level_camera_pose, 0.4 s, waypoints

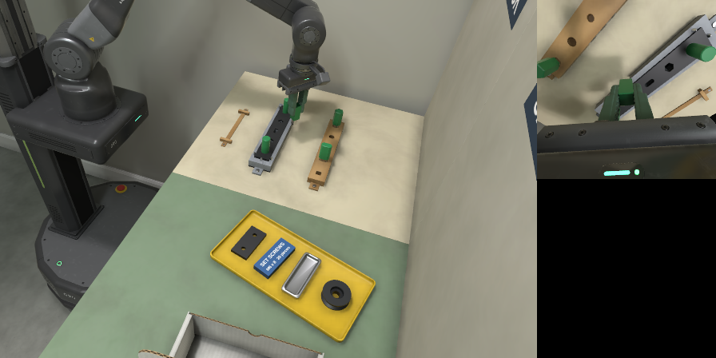R 127 672 921, 0 100 0, -83 0 -55, 18. Base. Camera 773, 6 72 70, 100 -8 0
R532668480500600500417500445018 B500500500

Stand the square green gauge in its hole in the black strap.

R524670489500600500411500455000
